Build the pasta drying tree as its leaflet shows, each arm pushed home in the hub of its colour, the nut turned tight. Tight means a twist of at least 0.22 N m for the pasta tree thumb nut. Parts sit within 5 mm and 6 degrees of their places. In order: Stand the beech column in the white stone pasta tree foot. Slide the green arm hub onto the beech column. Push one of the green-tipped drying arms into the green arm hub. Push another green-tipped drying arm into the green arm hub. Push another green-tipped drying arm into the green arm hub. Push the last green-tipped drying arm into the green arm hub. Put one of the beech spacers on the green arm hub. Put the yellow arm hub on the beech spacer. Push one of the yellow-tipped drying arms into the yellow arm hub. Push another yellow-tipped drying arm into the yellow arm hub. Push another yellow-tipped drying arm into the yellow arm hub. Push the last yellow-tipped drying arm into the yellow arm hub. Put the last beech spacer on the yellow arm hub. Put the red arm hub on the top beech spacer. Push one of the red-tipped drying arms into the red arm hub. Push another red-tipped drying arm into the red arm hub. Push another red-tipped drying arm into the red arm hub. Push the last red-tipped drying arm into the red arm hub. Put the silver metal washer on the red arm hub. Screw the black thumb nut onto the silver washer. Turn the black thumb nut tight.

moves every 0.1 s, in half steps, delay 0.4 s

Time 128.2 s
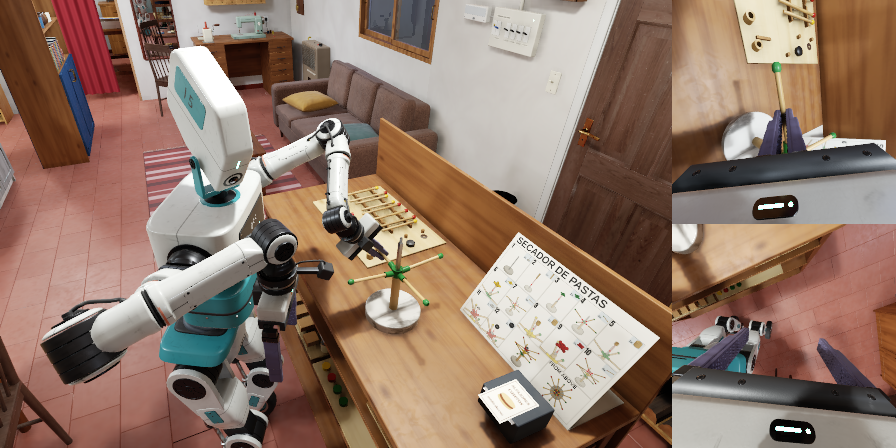C534 R475666386500600500490500401128e414614345 L538695498554574540567434533009e498616540

L503494495521500511500
L505492489522500509500
L506494483519502507500
L506498483
L507500486502500501500
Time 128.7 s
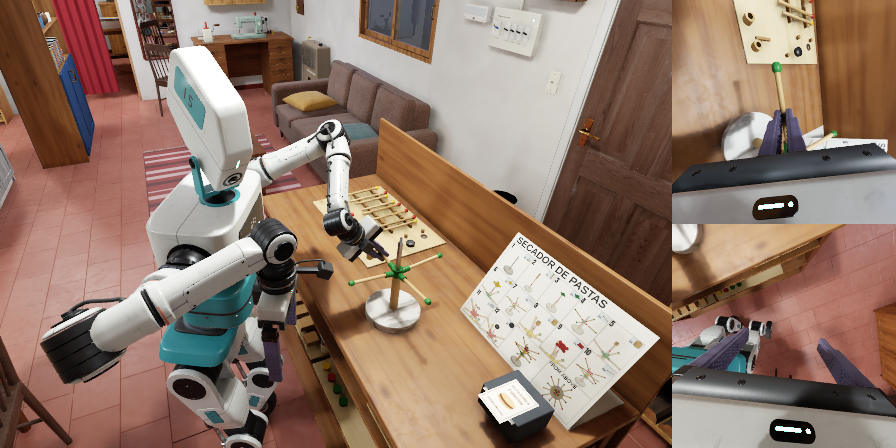C534 R475666386500600500490500401128e414614345 L538694498552573545569433529009e498616535

L505502489
L504500491
L503500495
L502500496
hold
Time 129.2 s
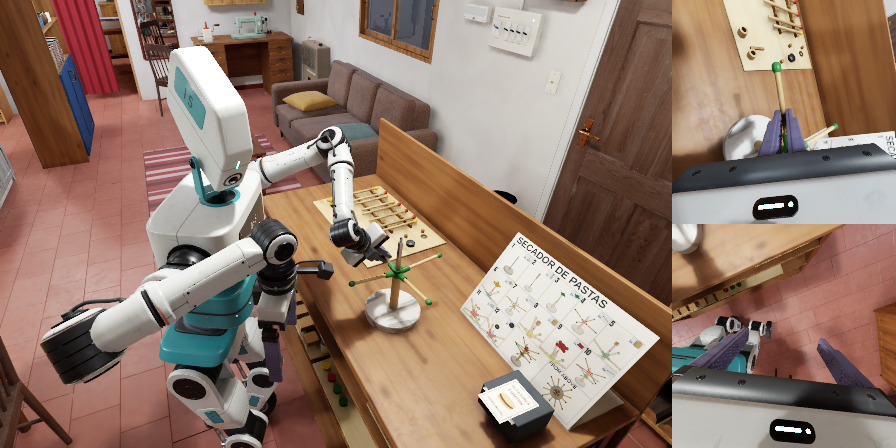C534 R475666386500600500490500401128e414614345 L540694494549570552572434522009e499618528

hold
L502500496500500500517
hold
hold
hold
hold
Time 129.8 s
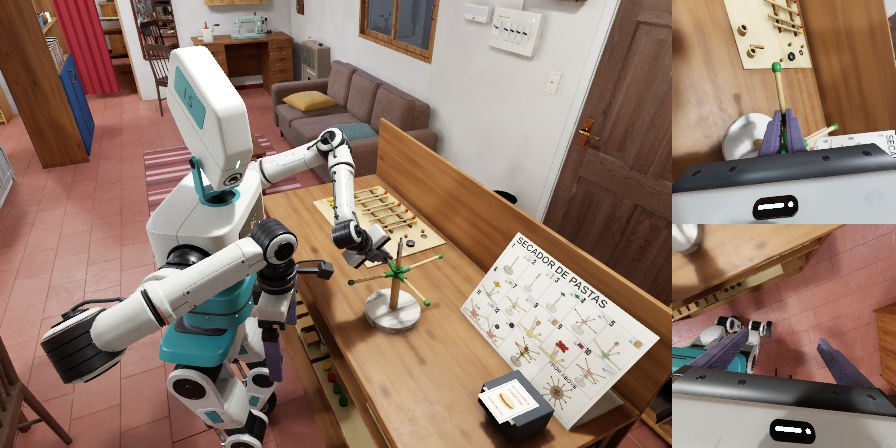C534 R475666386500600500490500401128e414614345 L540694494548570552572434522009e499618527

hold
L498496499
L488478492
L477462488500498500500e484470492
L470468507495482502503e480462495
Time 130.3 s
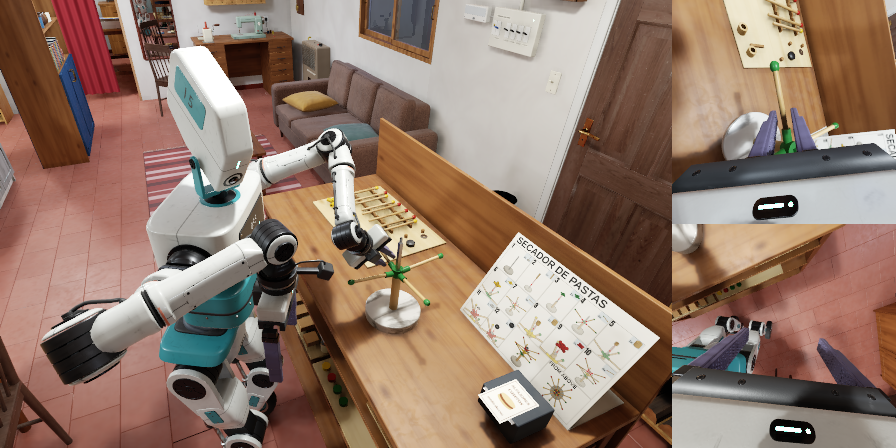C534 R475666386500600500490500401128e414614345 L540694493549570552572434522026e499618527

L469482531488462505505e486472511
L466494555483448507500e495488536
L462502571481440506503
L461502574481436506500
L461504572480434508500
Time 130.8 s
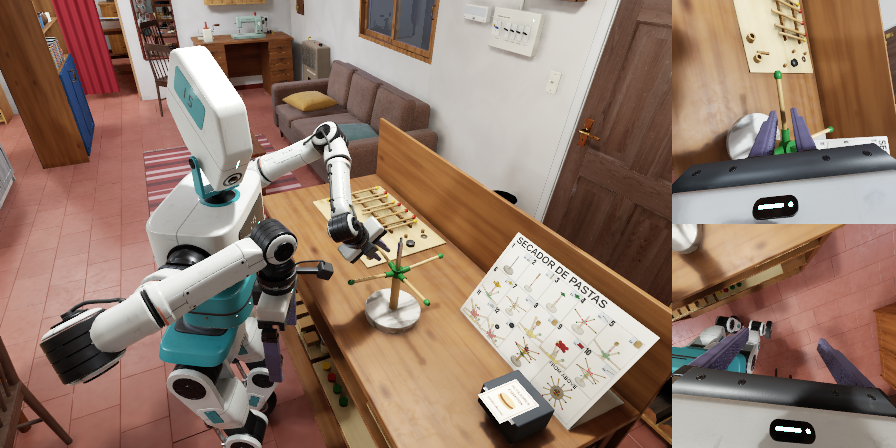C534 R475666386500600500490500401128e414614345 L534687495540573555569436535030e496611527

L463506569480436508500e494506580
L465506565481436506505e488506581
L470508559481436506500e486512580
L475512555480436508500e483518579
L482516549481438506500e481524578
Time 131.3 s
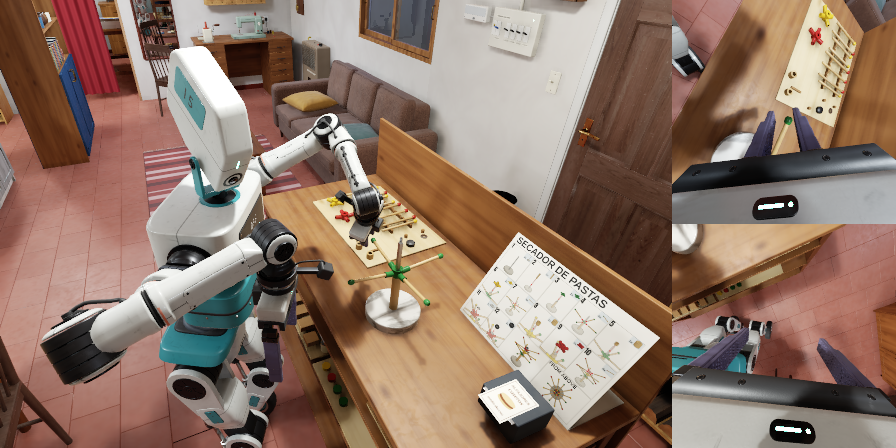C534 R475666386500600500490500401128e414614345 L522688516497586550532453582038e495612546

L489520544482438504505e478526576
L500530545484436496500e469526576
L511538546486436488500e461528577
L520546541487438485500e462530571
L530552533487438485504
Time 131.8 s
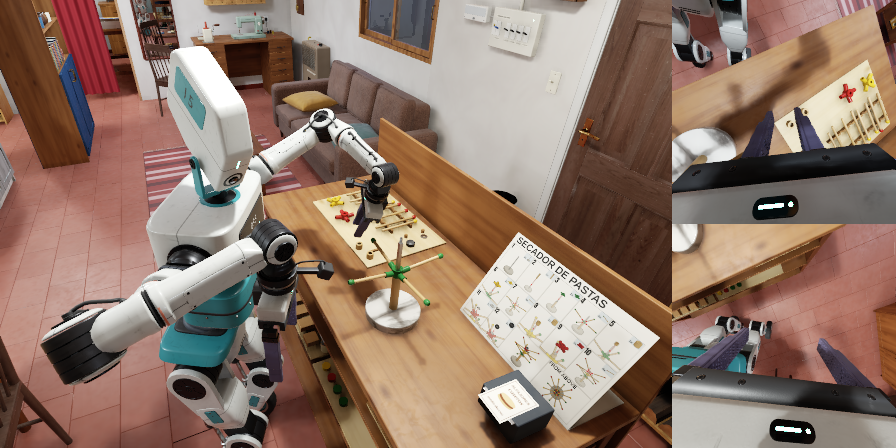C534 R475666386500600500490500401128e414614345 L517691529471592525483469594043e490618569

L538556528487438485500e467548557
L541558525488436483503
L540558522488438483500
L537556521487442485500
L524552514492464489500
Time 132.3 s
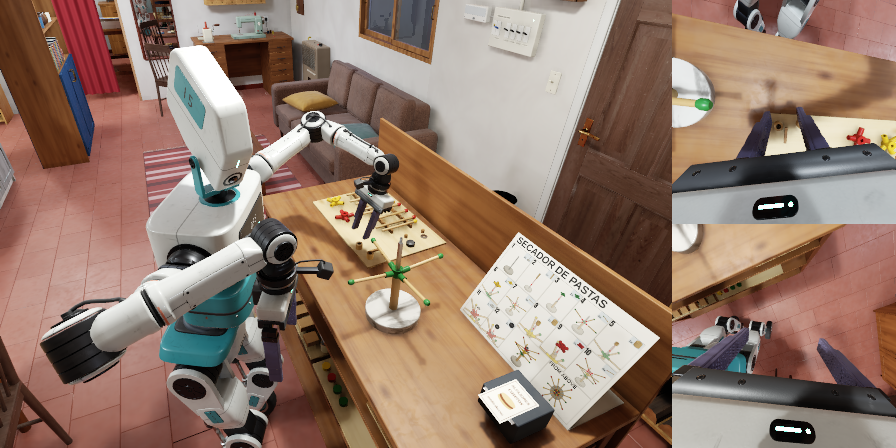C534 R475666386500600500490500401128e414614345 L524705539477597495428486568047e480628587

L512546508498486495500
L507530504
L504516502
L502508501
Le498512504
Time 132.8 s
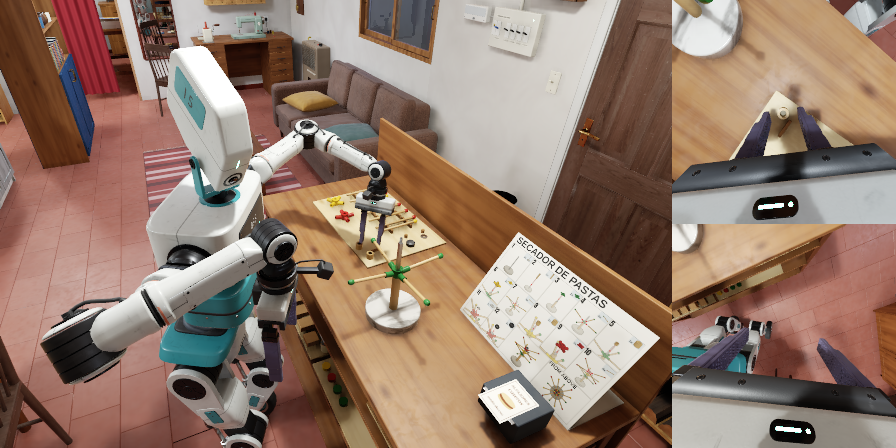C534 R475666386500600500490500401128e414614345 L531721544493598481405499532050e474637595

hold
L500502500
hold
hold
L499518497498500499500
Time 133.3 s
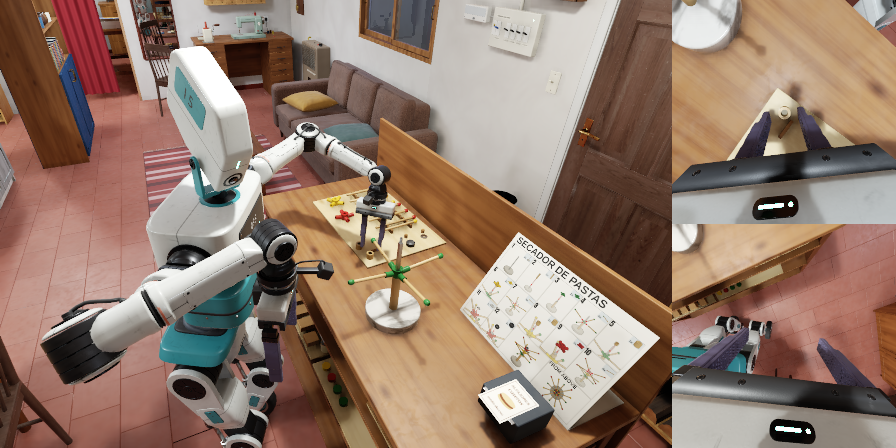C534 R475666386500600500490500401128e414614345 L532722544493598481405499532050e474639595

L499538497
L498546499497500501500
L500540500
L500524500
hold
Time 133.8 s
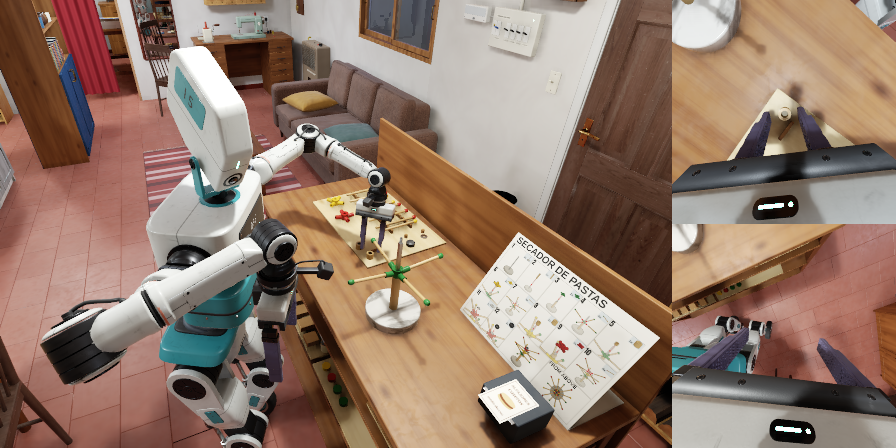C534 R475666386500600500490500401128e414614345 L532728544493598480405500533050e475641595

hold
L500500500501498498460
L500500500500498500460
L500500500500500500460
L501500498500502500463
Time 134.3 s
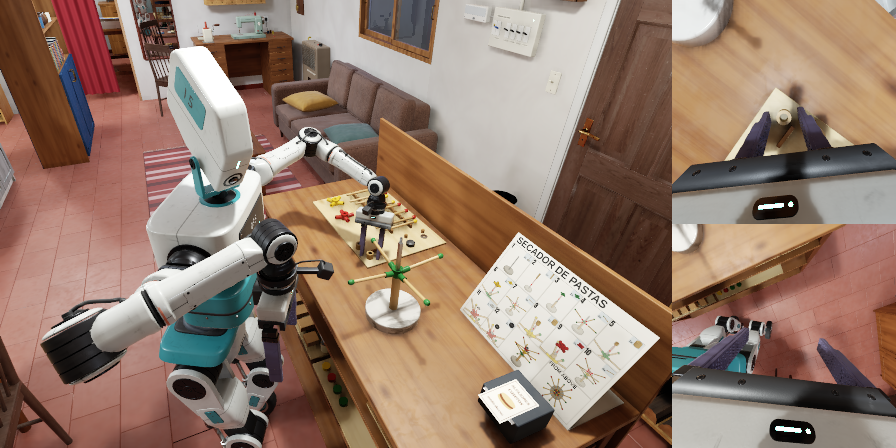C534 R475666386500600500490500401128e414614345 L532732544493598479405500533050e476643595

L499500497500500500500
hold
hold
hold
hold
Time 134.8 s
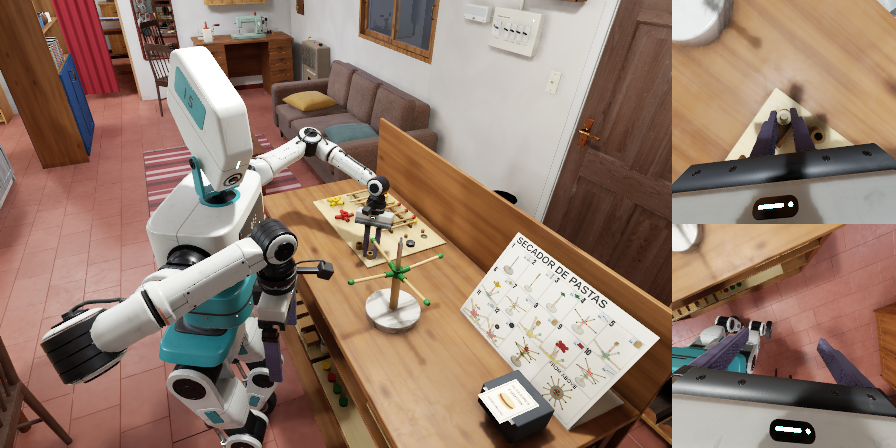C534 R475666386500600500490500401128e414614345 L532732544493598480405500532023e476643595

hold
L500470500
L501438494e496474500
L506416470500498500500e505462489
L511406447502494501500
L514400433502492501500
L514396428499492502500
L514396428499492502500e530450454
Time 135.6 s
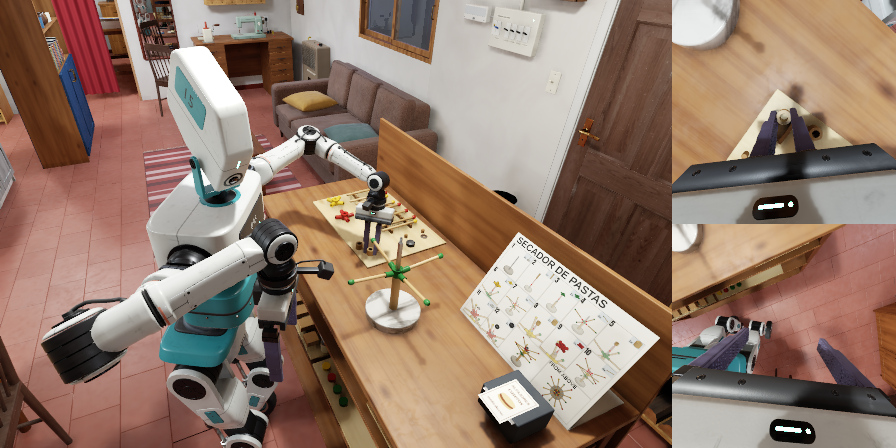C534 R475666386500600500490500401128e414614345 L532720541494598479405501531023e475638595

L516398428500492500500e528446449
L514398427500492500500e524450447
L514398427498492499500e522452444
L515402429498492499500e520452438
L513408430500492500500
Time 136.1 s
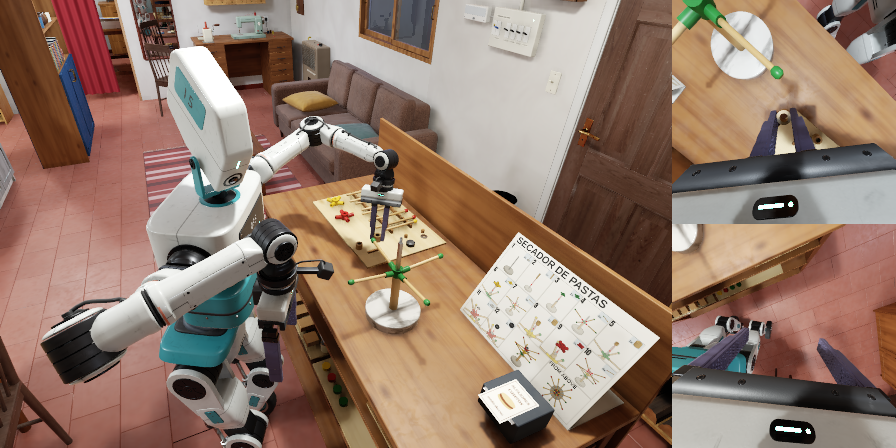C534 R475666386500600500490500401128e414614345 L537692521495598480403500524023e483625584

L513418430500492500500
L515430429500490500500
L518438420500492500500e515468416
L517446412498494499500e514472409
L514466428499494497500
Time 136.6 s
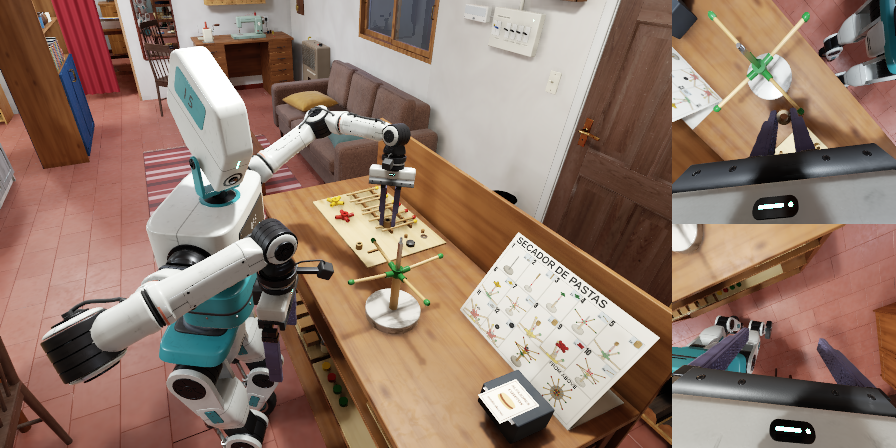C534 R475666386500600500490500401128e414614345 L540667503496598479401500517023e489613566

L510486454
L508496470498498499500
L505498476500498500500
L503498481
L501500489
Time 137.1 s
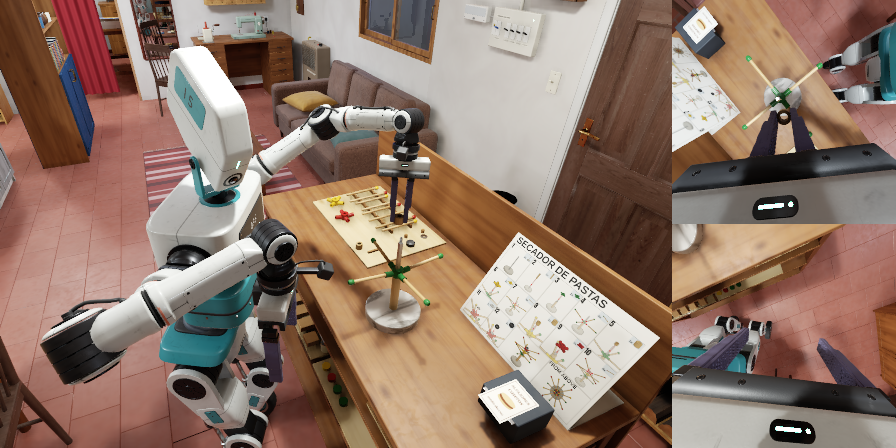C534 R475666386500600500490500401128e414614345 L544653483498598479401500510023e493608545

L502500496
hold
hold
hold
hold
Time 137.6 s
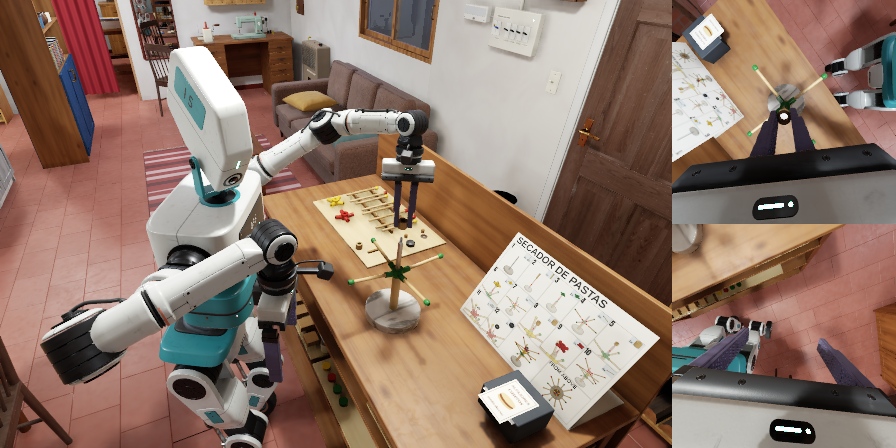C534 R475666386500600500490500401128e414614345 L545653478498598479400500509023e493608540

L500500500
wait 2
L500520496
L499538493
L500540496
L499534497e502504510
L498530499
L500530500
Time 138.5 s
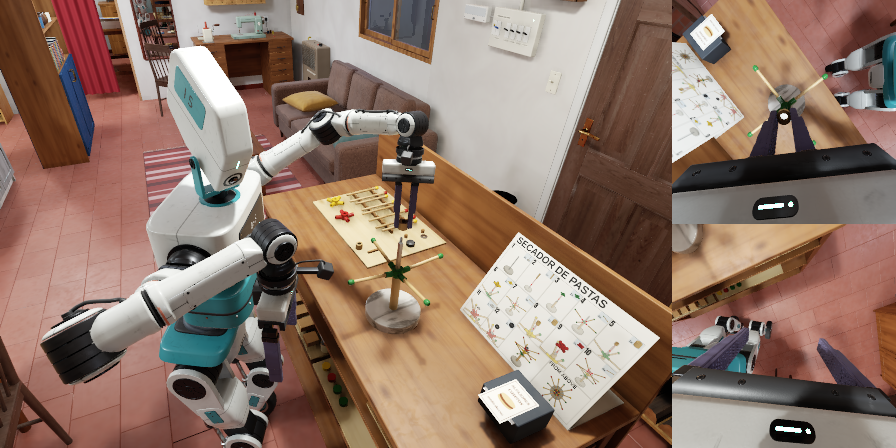C534 R475666386500600500490500401128e414614345 L545656477498598479400500509023e494609541

L502534501
L502540501
L499558497
L499570497e509520513
L499572497
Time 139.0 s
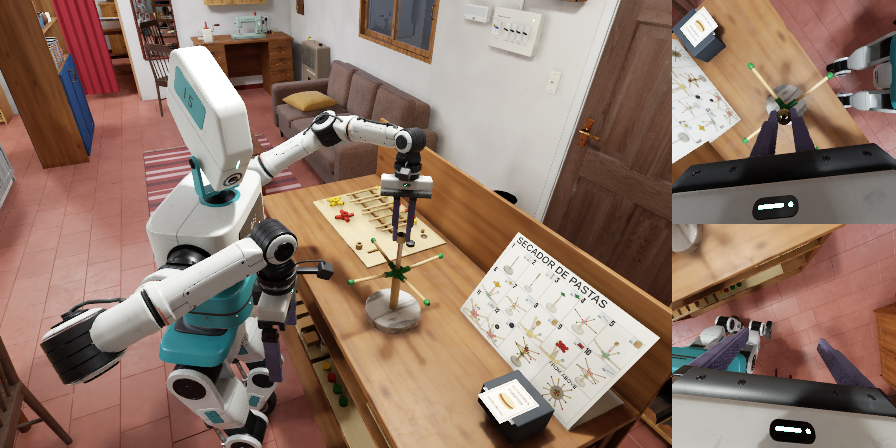C534 R475666386500600500490500401128e414614345 L545665477498598479400500509023e495612544

L499566497
L499550497
L499534497
L499516497
hold
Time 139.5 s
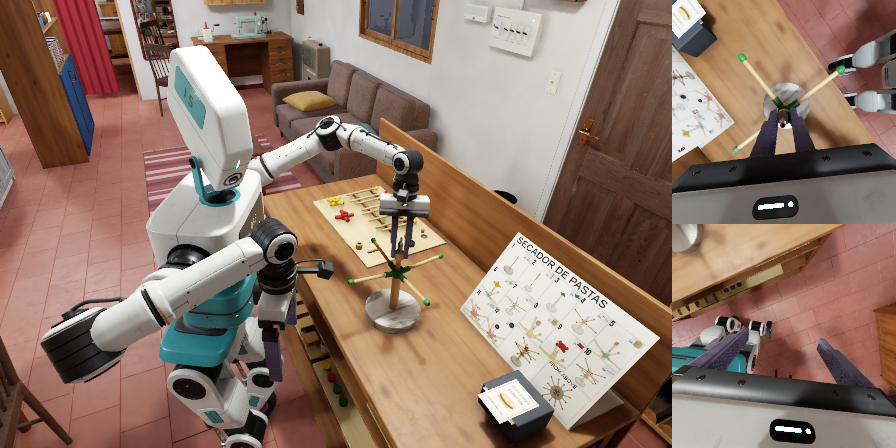C534 R475666386500600500490500401128e414614345 L545684477498598479400500509023e498618548

hold
L499502497500500500522
hold
hold
hold
hold
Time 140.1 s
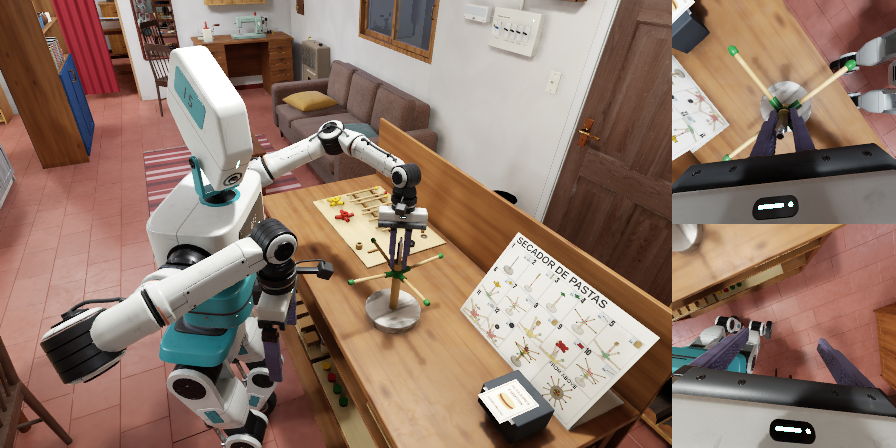C534 R475666386500600500490500401128e414614345 L545688477498598479400500509023e499620549

L502500501
L503484504
L502454510e489478499
L502432528e484470510
L504428551e480474526
L509450572500484500504e478482547
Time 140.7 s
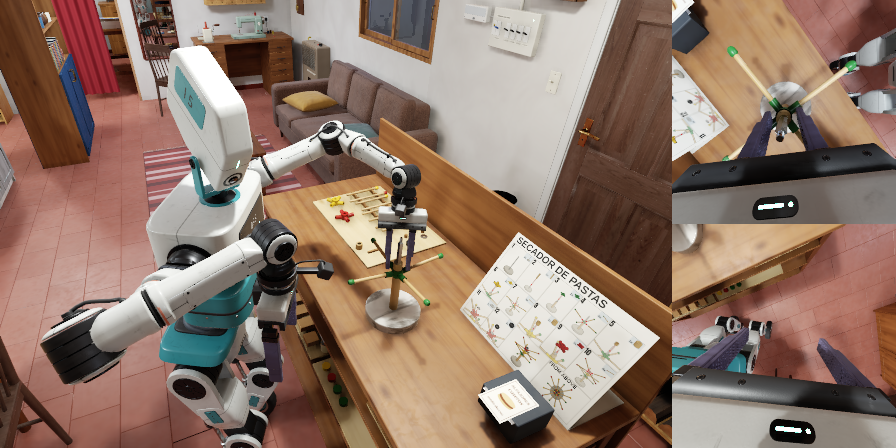C534 R475666386500600500490500401128e414614345 L545688477498598479400500509045e499620549

L510492588502458501500e473490567
L510520597502440501507e469496576
L511532599500432500500e464502576
L510536601500430500505e462504571
L511538604502430501500e461506563
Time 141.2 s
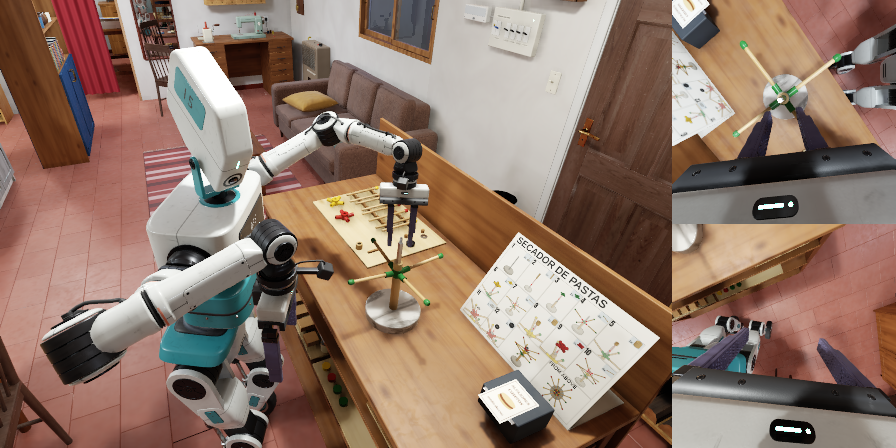C534 R475666386500600500490500401128e414614345 L547673490501598479400500499045e492614559

L511536604501430503504
L509536603499430502500e470526556
L508538600500432500504e472538555
L508538600502432501500e477538546
L508534600502430501504e478534538
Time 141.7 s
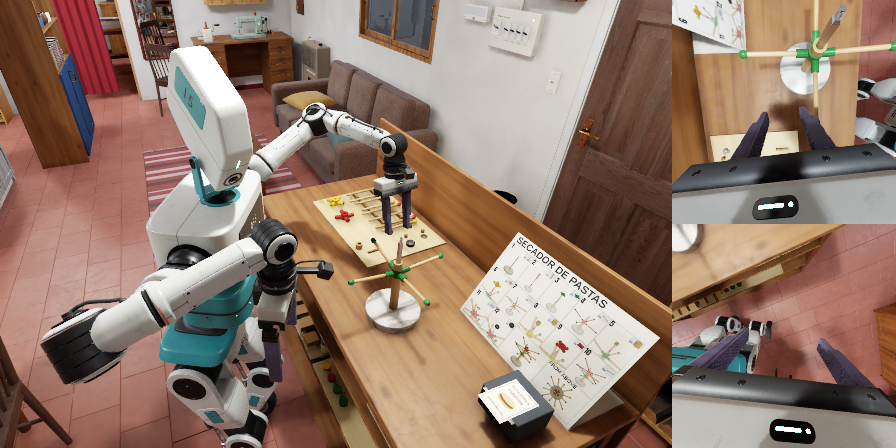C534 R475666386500600500490500401128e414614345 L549683518513598484422500438061e482615578

L508534600502430501500e478534534
L503534597502430501504
L499532596502430501500
L491530594500430500504e478528527
L482530594500430500500e474532529
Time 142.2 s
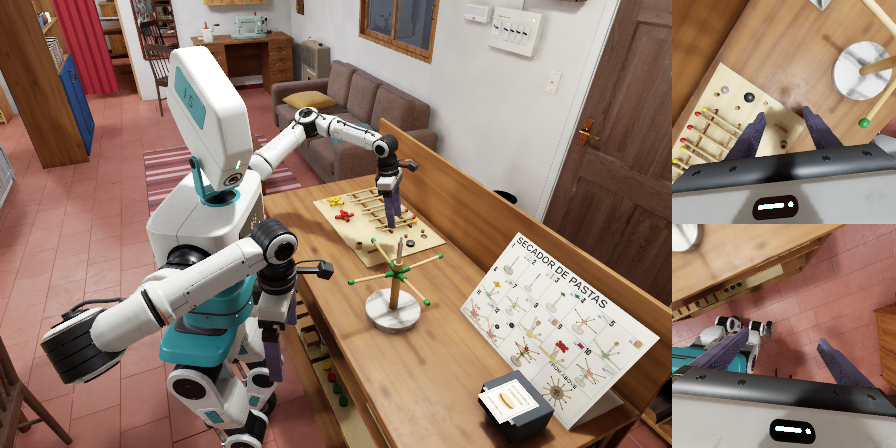C534 R475666386500600500490500401128e414614345 L551694549519598496484499401069e475626591

L469528597500432500504
L457524595500432500500
L444522595502430501504
L433520594501430503500
L427518591499442502504
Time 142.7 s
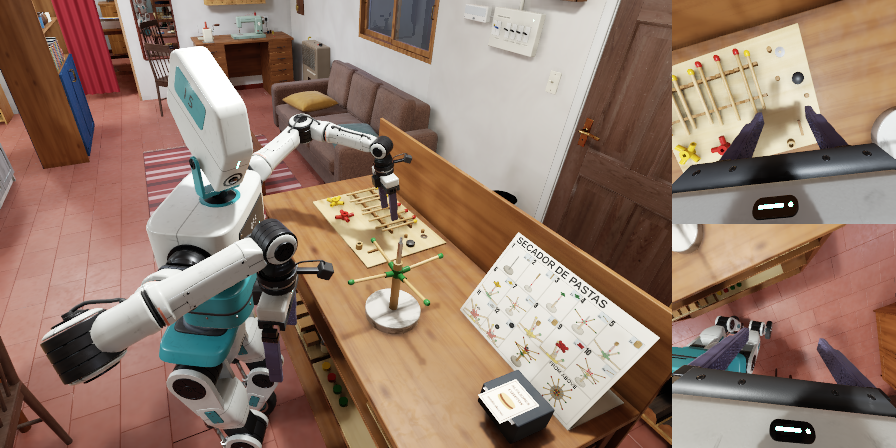C534 R475666386500600500490500401128e414614345 L548702573517598508544499410081e467633599

L428516589500460500500
L430516586500478500505
L432518587
L430520590501500503504
L426520595501500503500
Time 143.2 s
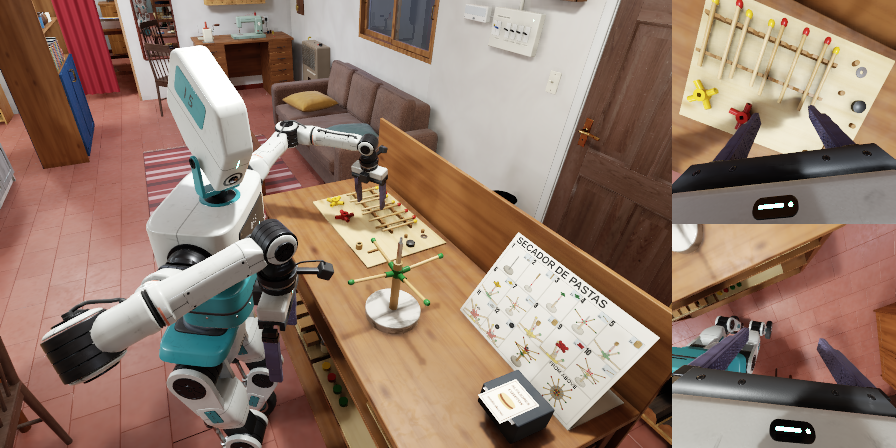C534 R475666386500600500490500401128e414614345 L530708600509598515588499452089e449644608

L426520595501500503505
L428522589e444542496
L444528571e458536495
L469534540
L487532518
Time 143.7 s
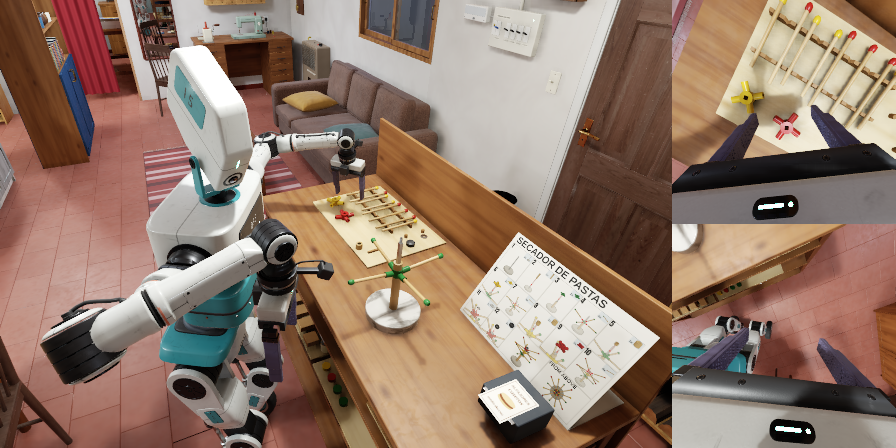C534 R475666386500600500490500401128e414614345 L508713627508599515590499457103e429658611

L496520507
L498512504
L499506502
hold
L500500500
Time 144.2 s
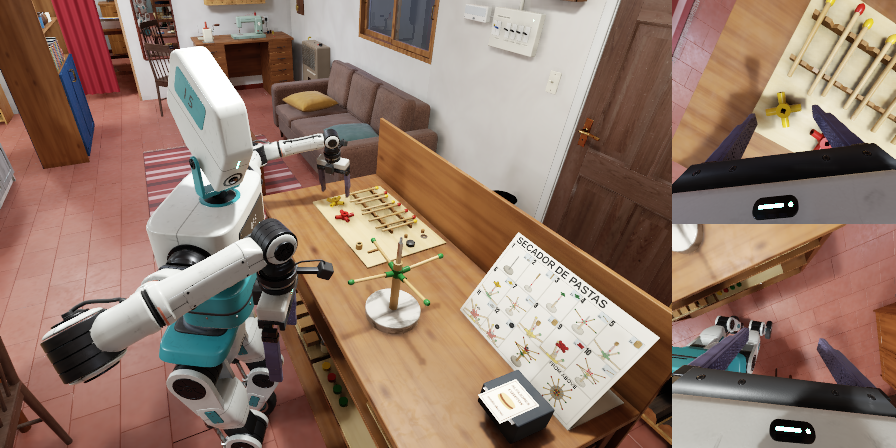C534 R475666386500600500490500401128e414614345 L499721638507599515590500457103e422664610

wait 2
L502522501498500499500
L504542502
L502548501
L500544500
L500528500
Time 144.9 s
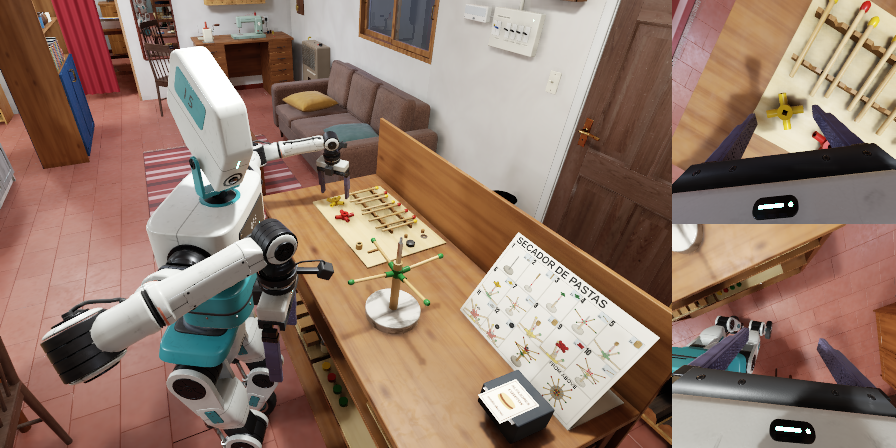C534 R475666386500600500490500401128e414614345 L499722638507598516590500457103e422664610

hold
hold
L500498500500500500460
L500500500500500500460
L500500500500500500460
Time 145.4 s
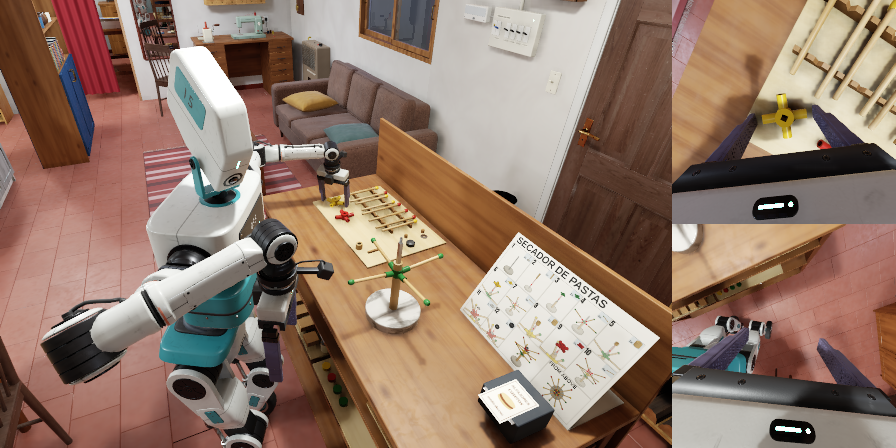C534 R475666386500600500490500401128e414614345 L500733639507599515590500457103e422663610

L500500500500500500460
L500500500500500500490
L500500500500500500490
L500500500500500500490
hold
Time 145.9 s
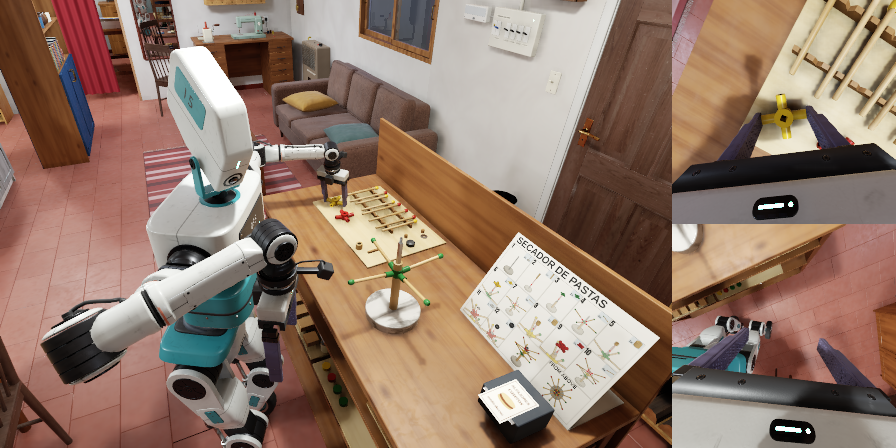C534 R475666386500600500490500401128e414614345 L500733639507599515590500457080e422663610

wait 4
L501472498e496506498
L503446490500502500500e496506498
L512442459500512500500e500498500
L521448428500522500500e508494502
L527450406500530500500e514490503
L530450396499532502500e525486504
L530452392499534502500e531480505
L531452390497534501500e538476504
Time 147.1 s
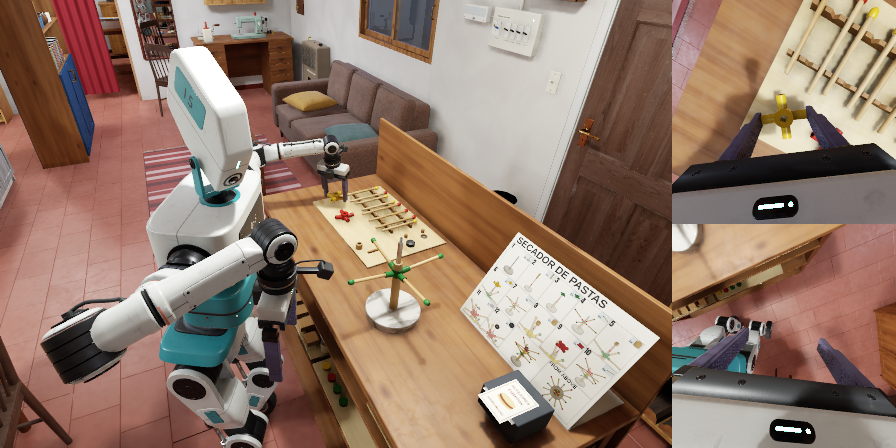C534 R475666386500600500490500401128e414614345 L501722632509598515587499452080e422664610

L530452392498534499500
L531452393498534499500
L531452390499532502500
L531452390499532502500
L530452392498534499500
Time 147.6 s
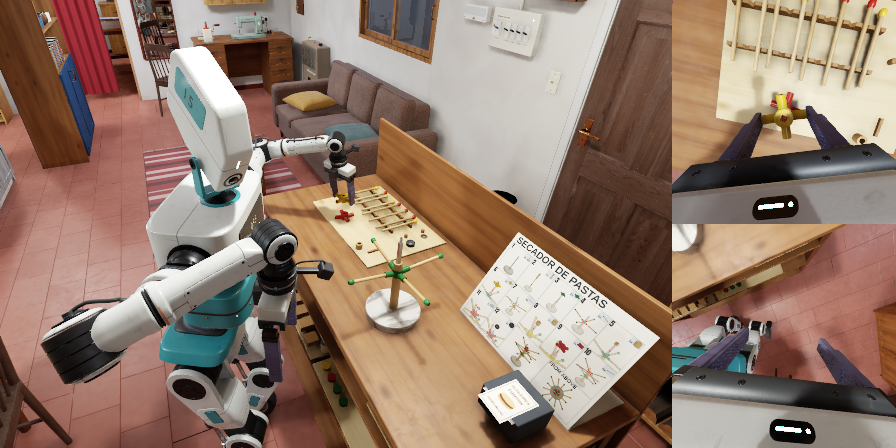C534 R475666386500600500490500401128e414614345 L511707600514598512565500424080e431658611

L530452392498534499500
L531452393497534501500e566436475
L531452393497534501500e569434465
L531450393498532499500e569436456
L530452392498532499500e564440452
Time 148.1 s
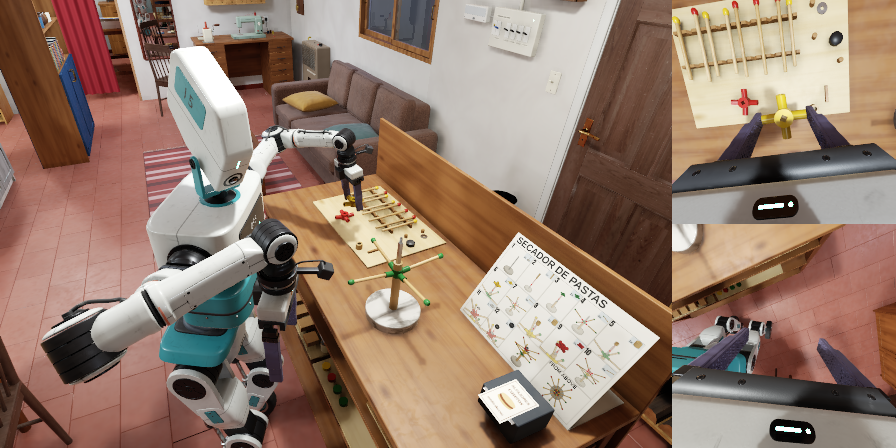C534 R475666386500600500490500401128e414614345 L519694570516598507538500408080e449643608

L530450392498534499500e561442446
L530452392498534499500
L530452392498532499500
L530452392501532498500
L531452394501534498500e548460421
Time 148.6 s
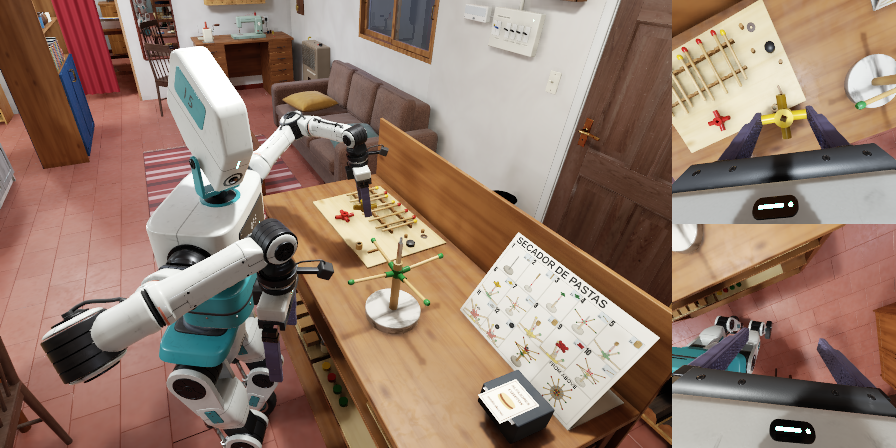C534 R475666386500600500490500401128e414614345 L527681543517599502510500401080e468625595

L529452394498534499500e543464419
L530450392498532499500e541470413
L530452392498532499500e538474407
L530452392499532497500
L528454400499530497500
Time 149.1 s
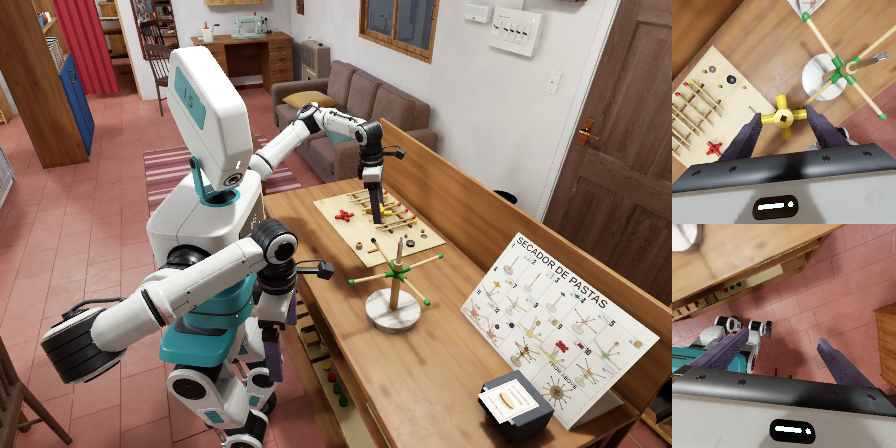C534 R475666386500600500490500401128e414614345 L537666510516599496474500403080e484613574

L519468431499522497500
L510484462499512497500
L508488475498508499500
L507488477500508500500
L504492482
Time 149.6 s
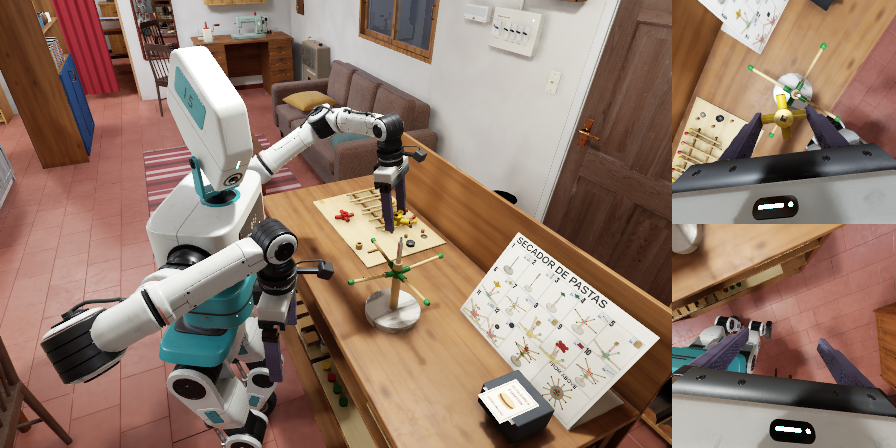C534 R475666386500600500490500401128e414614345 L544655484515599491450500414080e492608548

L503496490501502498500
L502498496498502499500
L501498498
hold
hold
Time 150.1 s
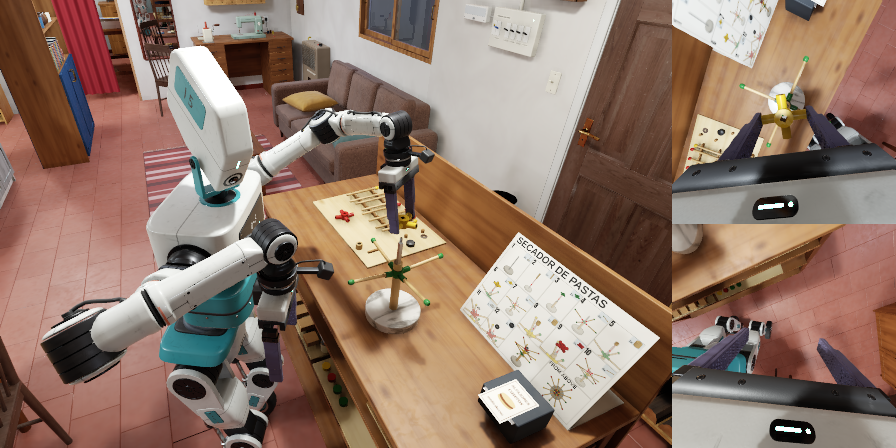C534 R475666386500600500490500401128e414614345 L546652478514598490444500417080e493608542

hold
L500518500502500501500
L500538500e504508506
L500542500
L500536500
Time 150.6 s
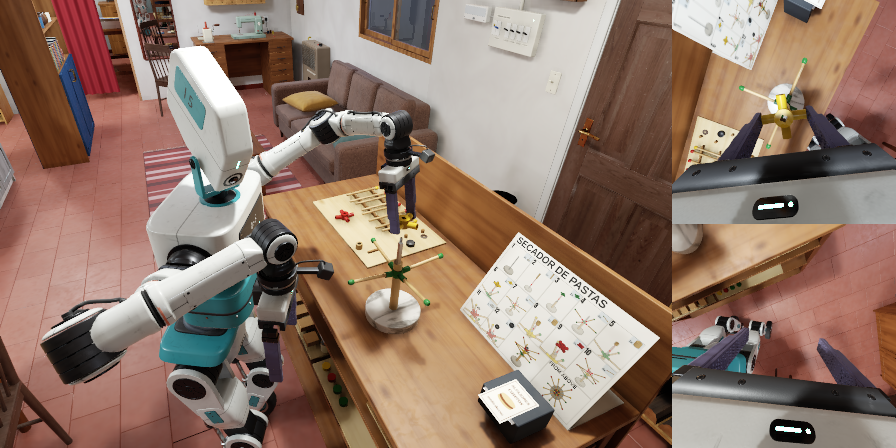C534 R475666386500600500490500401128e414614345 L546652477515598489443499418080e494608542

L500534500500500500500
L500530500
L500528500
L500530500
L500542500
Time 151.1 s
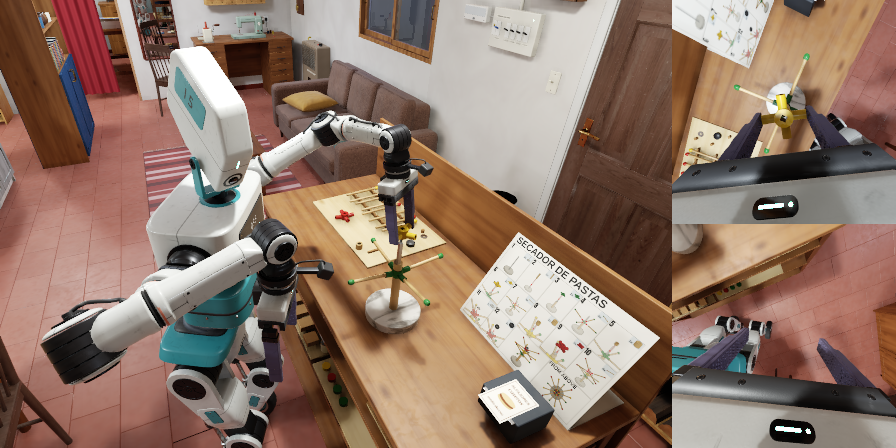C534 R475666386500600500490500401128e414614345 L546662477514599490443500418080e495611544

L501554498e506514510
L501560498
L499556497
L499546497
L499530497
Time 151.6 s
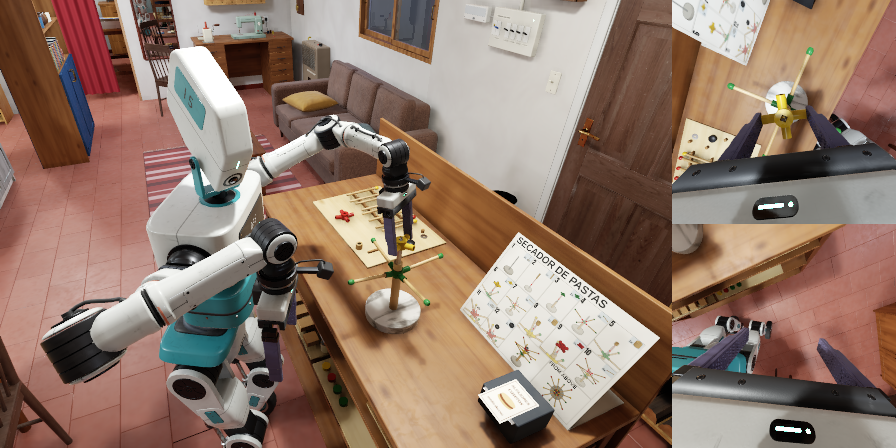C534 R475666386500600500490500401128e414614345 L546673477514599490443500418080e497615547

L499514497
hold
hold
L499504497500500500519
hold
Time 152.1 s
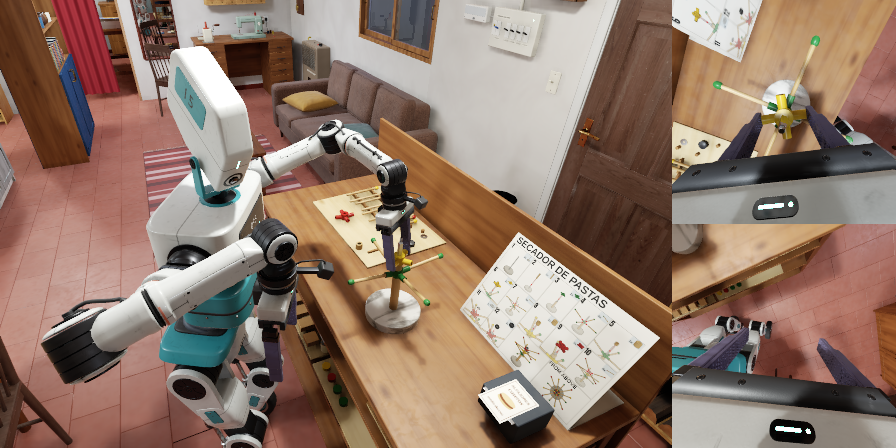C534 R475666386500600500490500401128e414614345 L546683477515598490443500418080e498619549

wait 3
L502500501
L501494503
L496470504
L489444508
L476430517e479464514
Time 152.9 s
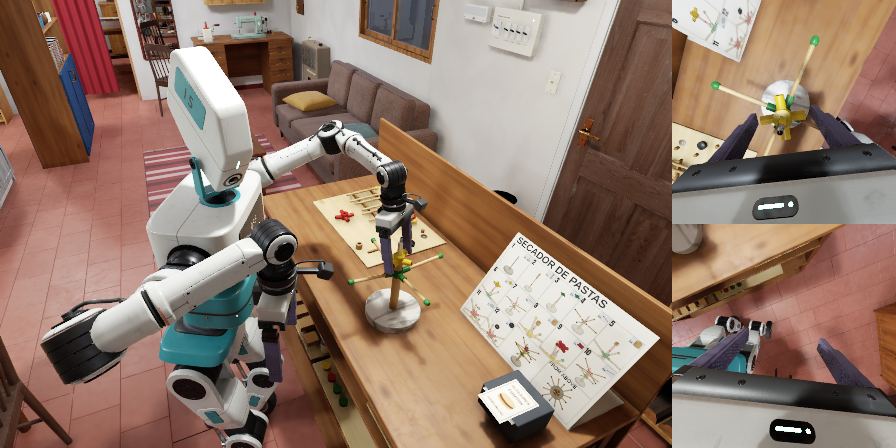C534 R475666386500600500490500401128e414614345 L546684477514598490443500418099e498620548

L466434532502498501492
L478470561501490498500
L498510584499480497483
L513536598499474497500
L521548605500472496491e473520576
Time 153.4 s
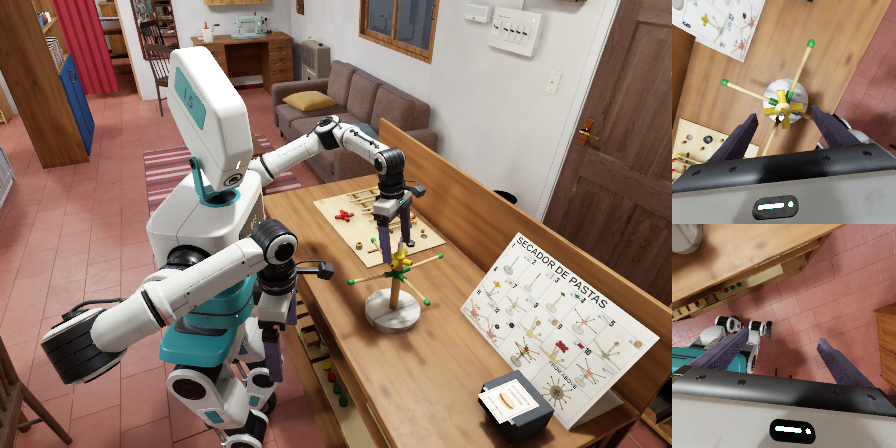C534 R475666386500600500490500401128e414614345 L541669481515598491444501417099e494613552

L522550607500470496500
L522548607500468496491
L524552608500470496500
L524552608501470494491e467530557
L524550608501468494500e466528550
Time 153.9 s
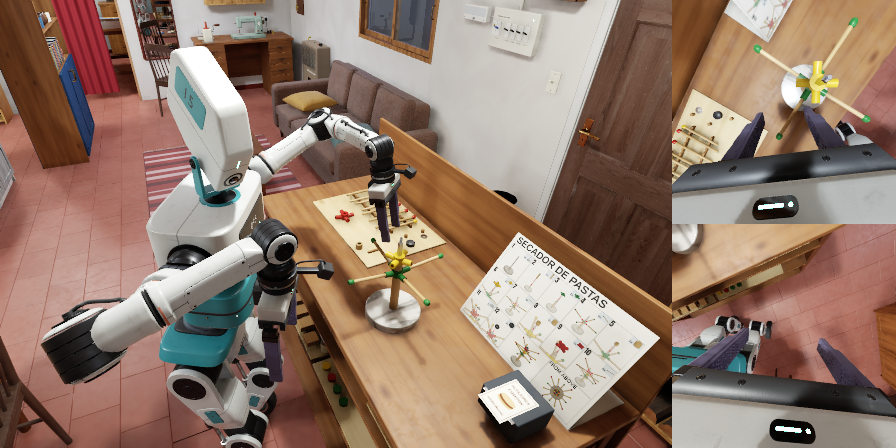C534 R475666386500600500490500401128e414614345 L543677505520598494463502407073e487618574

L522548607500470496490e468532546
L522552607500470496500e468532542
L524550608501470494491
L522548607501470494500
L522550607501468494491
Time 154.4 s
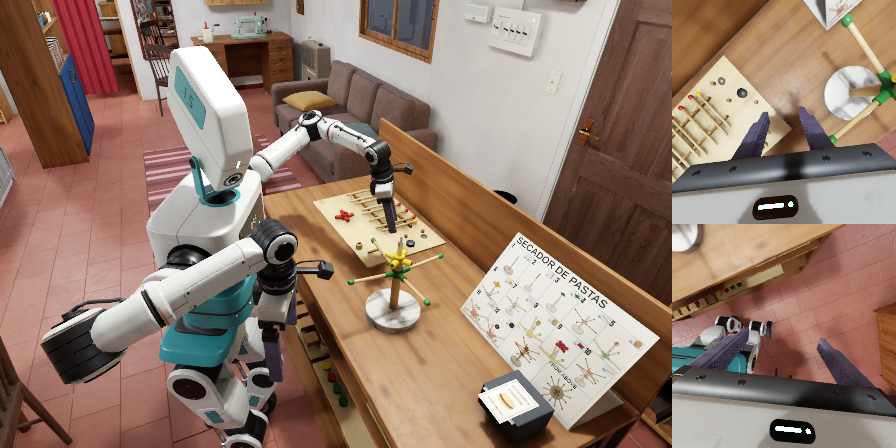C534 R475666386500600500490500401128e414614345 L549691536526597500492502400046e478627590

L524550608501468494500
L522550607500470496491e480520517
L520552602501470494500e487518512
L520550590501472494500e495518506
L512546560500482496500
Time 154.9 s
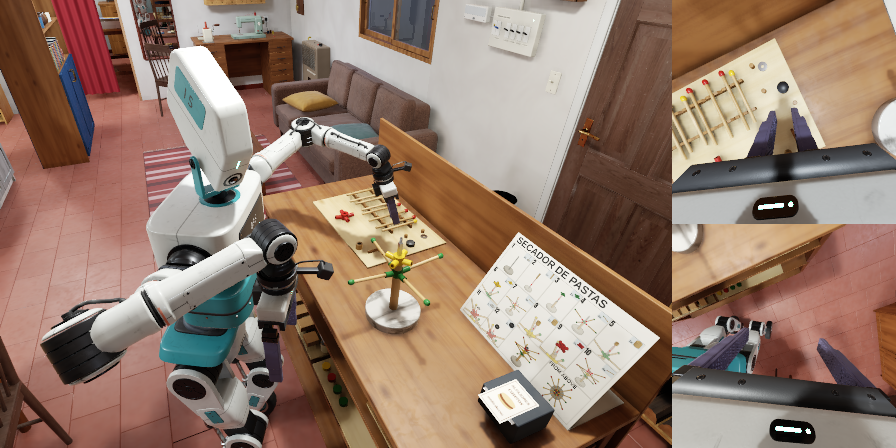C534 R475666386500600500490500401128e414614345 L555705566530595509522502403027e470637598

L506540528
L502528510
L502516505
L501506503
L500504500
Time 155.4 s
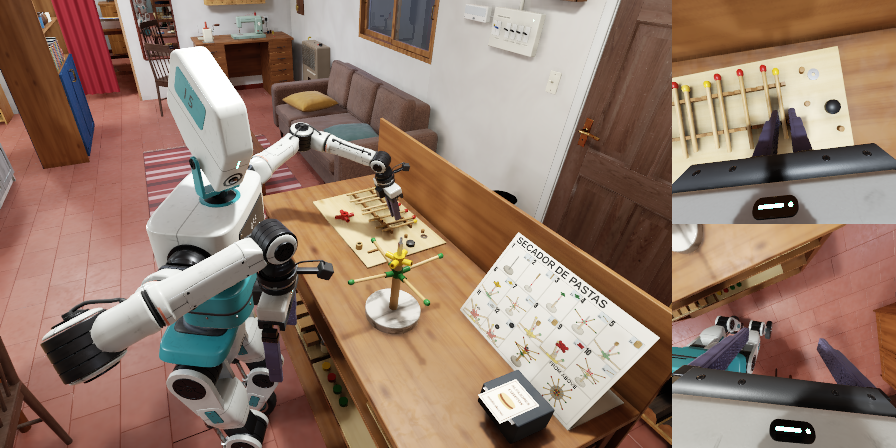C534 R475666386500600500490500401128e414614345 L560719589531594515544500410018e469641600

L500502500500498500500
hold
hold
L501518498
L502536496
